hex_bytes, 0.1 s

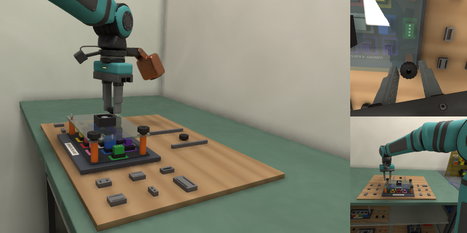R -160 166 763, 0 100 0, -74 0 67, 33. Camera 256, 1 23 97, 100 -5 0

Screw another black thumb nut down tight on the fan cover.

8098027F97FC815580B34
